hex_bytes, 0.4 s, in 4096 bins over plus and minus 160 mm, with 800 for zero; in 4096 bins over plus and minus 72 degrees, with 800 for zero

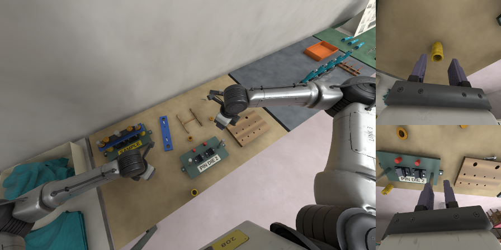R 157 505 270, 0 100 0, 66 0 75, 24. L -189 607 80, 0 100 0, 87 0 -49, 49. Base. Head -24 62. Camera 700, 0 89 46, 100 0 0

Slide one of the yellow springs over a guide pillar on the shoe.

800805805800800800BD77FD7F98488008008007BD800800800800800
